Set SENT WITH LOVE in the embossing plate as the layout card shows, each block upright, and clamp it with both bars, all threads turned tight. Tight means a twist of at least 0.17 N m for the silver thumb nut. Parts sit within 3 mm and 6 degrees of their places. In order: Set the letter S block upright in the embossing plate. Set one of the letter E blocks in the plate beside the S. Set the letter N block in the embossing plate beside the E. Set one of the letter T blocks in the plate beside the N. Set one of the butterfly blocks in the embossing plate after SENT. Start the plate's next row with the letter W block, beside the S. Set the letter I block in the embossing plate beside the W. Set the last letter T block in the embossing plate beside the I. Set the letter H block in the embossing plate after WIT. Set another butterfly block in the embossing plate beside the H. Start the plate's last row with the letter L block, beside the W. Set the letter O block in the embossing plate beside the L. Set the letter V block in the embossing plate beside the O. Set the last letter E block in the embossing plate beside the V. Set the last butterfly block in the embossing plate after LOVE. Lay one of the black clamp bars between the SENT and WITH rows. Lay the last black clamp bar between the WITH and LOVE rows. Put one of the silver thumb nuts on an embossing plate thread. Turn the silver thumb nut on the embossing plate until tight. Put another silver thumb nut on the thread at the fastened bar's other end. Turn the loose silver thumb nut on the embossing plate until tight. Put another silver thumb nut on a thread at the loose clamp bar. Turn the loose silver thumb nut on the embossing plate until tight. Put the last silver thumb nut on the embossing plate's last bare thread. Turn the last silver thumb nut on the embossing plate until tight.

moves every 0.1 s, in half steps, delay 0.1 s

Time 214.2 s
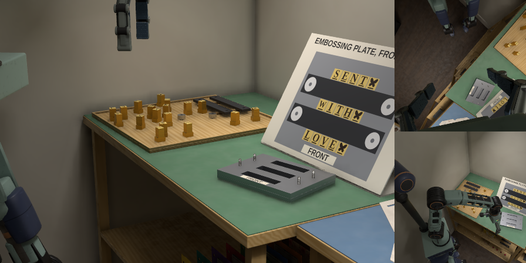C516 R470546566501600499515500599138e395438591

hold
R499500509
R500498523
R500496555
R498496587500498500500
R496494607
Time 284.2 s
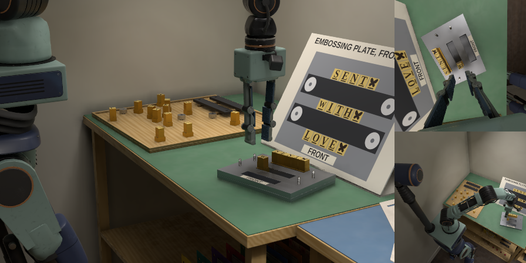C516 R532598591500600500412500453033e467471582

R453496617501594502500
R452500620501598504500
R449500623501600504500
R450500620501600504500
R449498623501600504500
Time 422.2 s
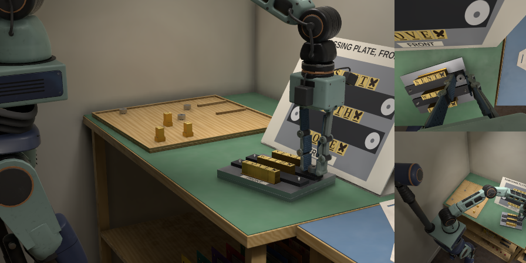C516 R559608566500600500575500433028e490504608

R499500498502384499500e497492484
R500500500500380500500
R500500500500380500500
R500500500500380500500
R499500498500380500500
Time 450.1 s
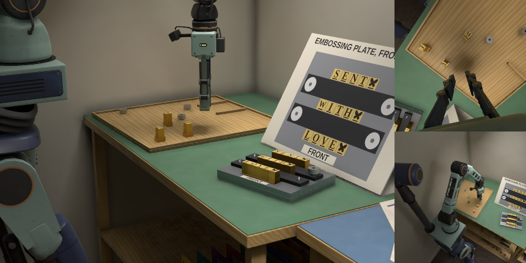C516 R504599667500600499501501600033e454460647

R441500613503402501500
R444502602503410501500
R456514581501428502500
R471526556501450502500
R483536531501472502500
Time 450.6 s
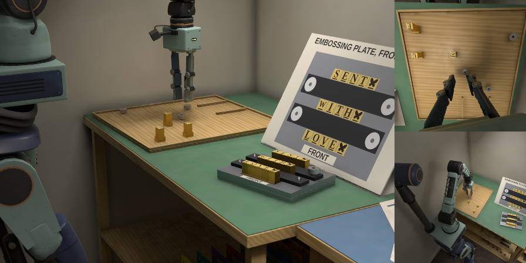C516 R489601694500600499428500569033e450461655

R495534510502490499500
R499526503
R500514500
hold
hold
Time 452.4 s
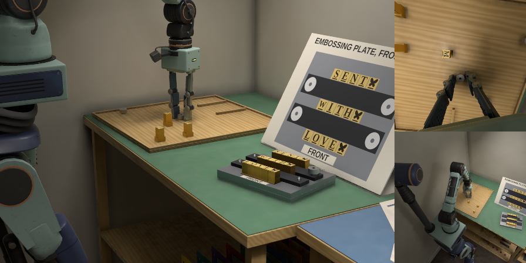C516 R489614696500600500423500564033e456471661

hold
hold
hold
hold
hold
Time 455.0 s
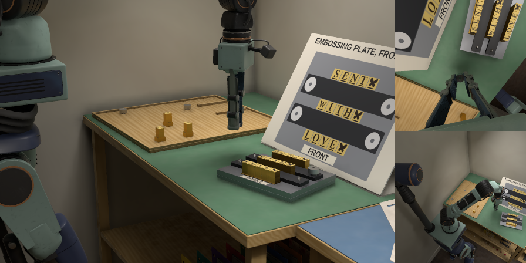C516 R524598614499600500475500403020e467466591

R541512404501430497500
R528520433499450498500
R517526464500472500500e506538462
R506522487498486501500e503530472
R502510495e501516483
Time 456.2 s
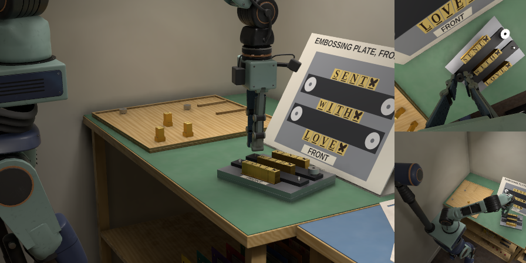C516 R532604595500600500523500403020e467480570

R499514498
R500512500
R500510500
R500508500
R500506500
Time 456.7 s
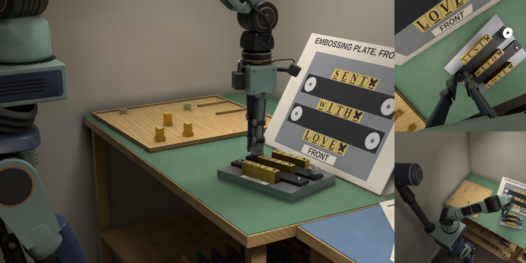C516 R532607595500600500523500403020e468481570

hold
hold
hold
R502500499500548500500
R500502500500598500500
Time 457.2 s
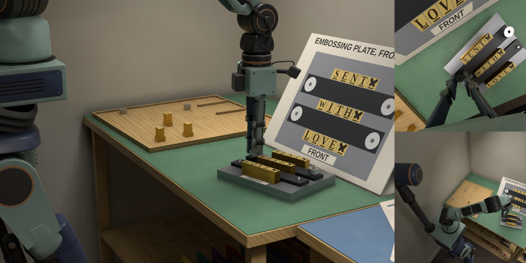C516 R532608595500600500523500403020e469482570

R500502500498618501500
R500502500498620501500
R500502500498622501500
R499502498496622501500
R499502498496620501500
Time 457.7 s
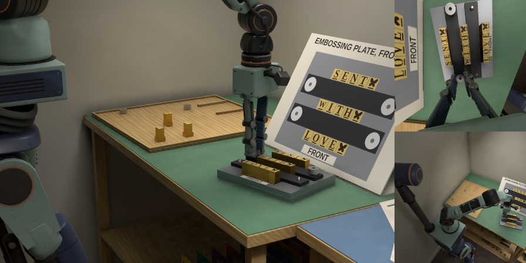C516 R532608595500600501429501430020e470477580

R499502498496618501500
R499502498498620501500
R499502498498618501500
R499502498499620503500
R499502498499618503500
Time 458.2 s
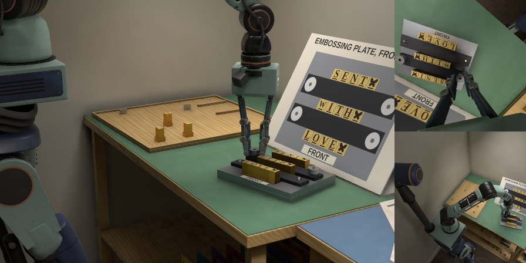C516 R532608595501600501406500534020e472473591

R497500499497618503500
R497500499497618503500
R497500499498618501500
R497500499498620501500
R497500499499618503500
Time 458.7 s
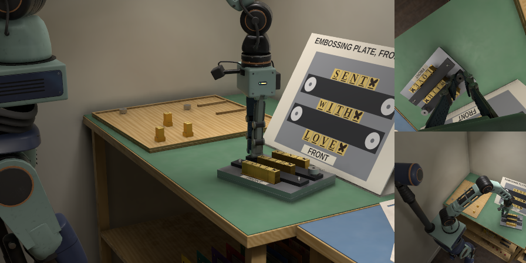C516 R532608595501600501490499599020e474472603

R498500501499618503500
R498500501498620501500
R500500500498620501500
R500500500498618501500
R500500500498618501500
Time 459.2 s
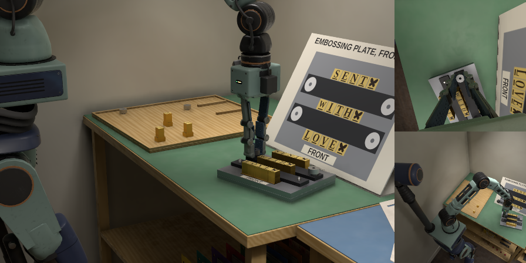C516 R532608595500600501585499553020e476473615

R500500500498618501500
R500500500496620501500
R500500500497618503500
R502498499498618501500
R502494499498616501500
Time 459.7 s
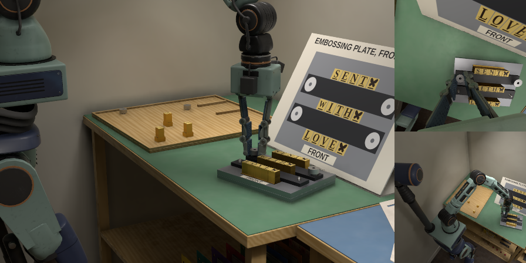C516 R532608595500600500585500447020e477478628

R502490499498618501500
R502488499497618499500
R502488499497612499500
R502488499497570499500
R502488499497526499500
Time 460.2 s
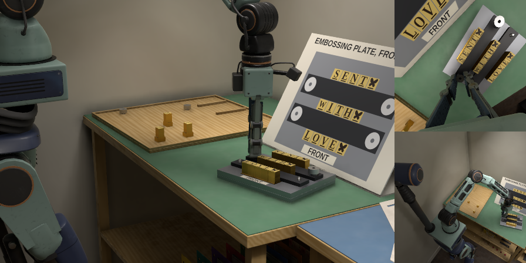C516 R532608595499600500493500400020e478483638

hold
hold
R500492500499450498510
R500496500501400497508
R499498498502380499500
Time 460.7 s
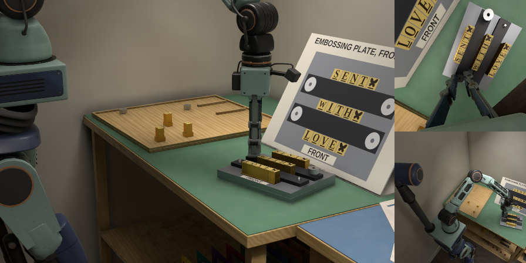C516 R532608595499600500495500400021e478483638

R496504499501378502500
R498504501500380500500
R498500501500382500500
R498500501500382500500
R501500502502382499500
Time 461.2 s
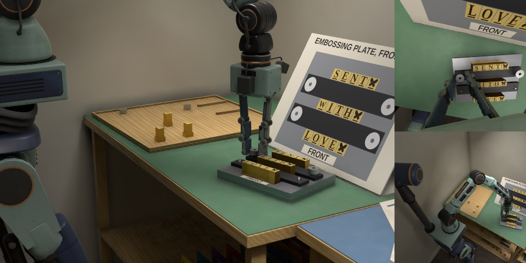C516 R532608595500600500588500452029e477477627

R500500500503382501500
R499500498501382502500
R498500501500382500500
R498500501502380499500
R500500500503382501500
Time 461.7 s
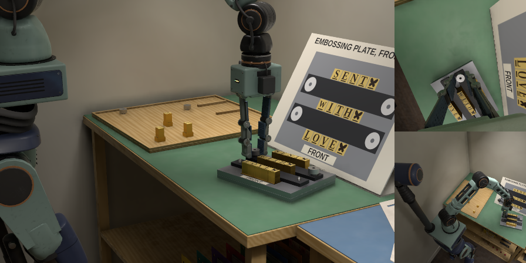C516 R532608595500600500581500558029e476473615

R502500499500384500500
R500500500500382500500
R498500501503382501500
R500500500503382501500
R500500500502382499500
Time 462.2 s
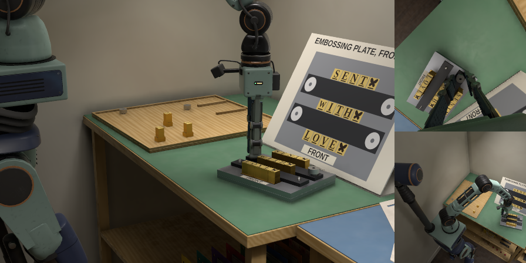C516 R532608595500600500484500599029e474472604

R500500500502382499500
R500500500500380500500
R500500500500382500500
R498500501503382501500
R500500500503380501500
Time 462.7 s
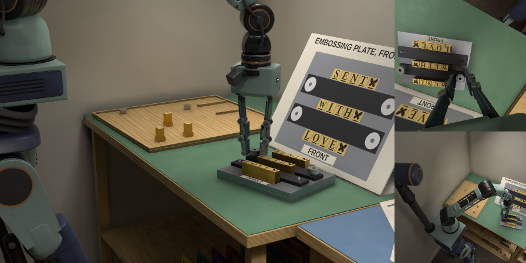C516 R532608595500600500404500529029e473473592

R500500500502382499500
R500500500502382499500
R500500500502388499500
R502500499502430499500
R500500500500474500500
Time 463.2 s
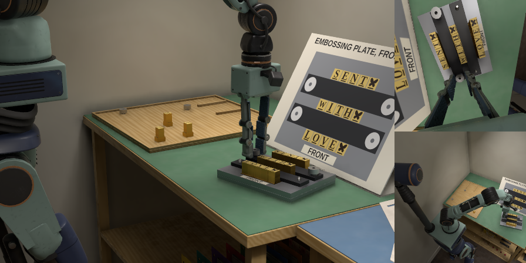C516 R532608595500600500430500428029e471476580

hold
hold
R500500500500552500472
R500500500500600500500
R501500502498618501500
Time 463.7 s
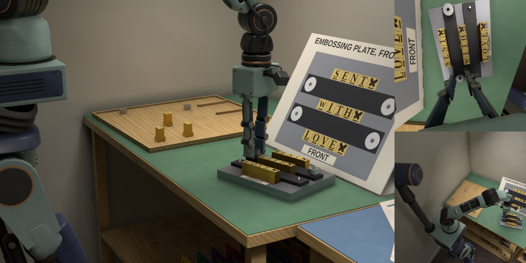C516 R532608594500600500428500431028e471476581

R499500498498620501500
R499500498498620501500
R497500499498618501500
R497500499498618501500
R497500499498618501500
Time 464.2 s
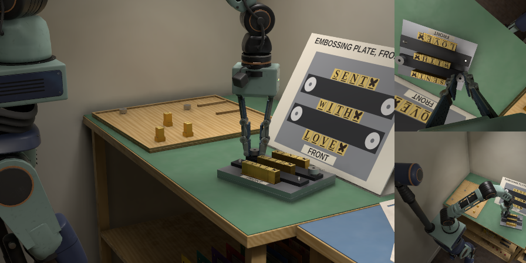C516 R532608595500600501406500534021e473473592

R497500499498620501500
R497500499499618503500
R497500499499620503500
R497500499497618503500
R497500499499618503500
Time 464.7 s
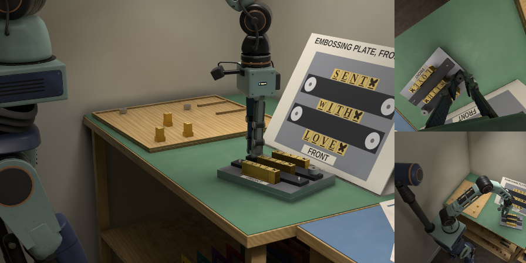C516 R532608595501600501489499599021e474472604

R497500499498620501500
R497500499498618501500
R497500499499618503500
R498500501499618503500
R498498501498618501500
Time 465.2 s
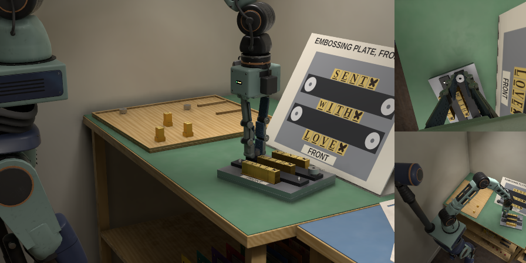C516 R532608595500600501585499553021e476473615

R498498501496616501500
R498498501499618503500e503516541
R498498501499618503500
R498498501498616501500
R500498500498618501500
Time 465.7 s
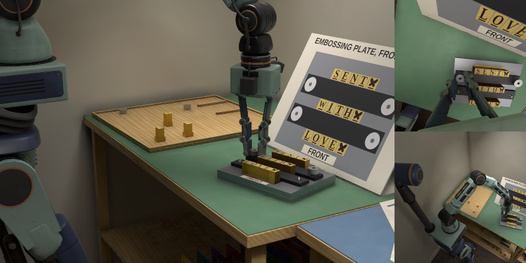C516 R532608595500600500585500447020e477477627

R500498500498618501500
R500498500498620501500
R500498500498618501500
R500498500498620501500
R500498500498610501500
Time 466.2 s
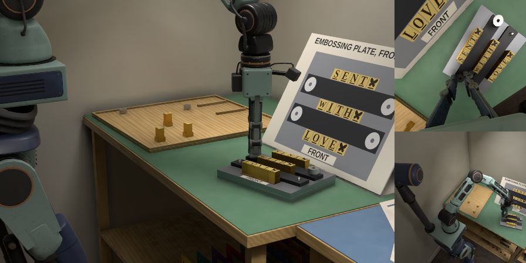C516 R532608595500600500490500401020e478483638

R500498500498570501500
hold
hold
R500498500500500500500
hold
R500498500500492500510
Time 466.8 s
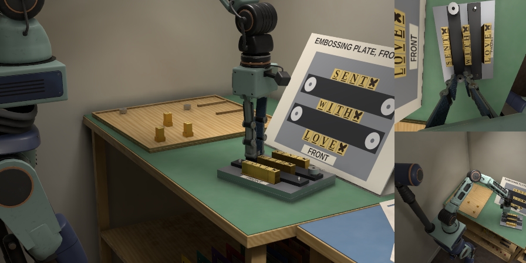C516 R532609595500600500441500419020e478487642

R500498500500450500508
R499498498500406500500
R497500499500384500500
R500502500500380500500
R500500500501382502500
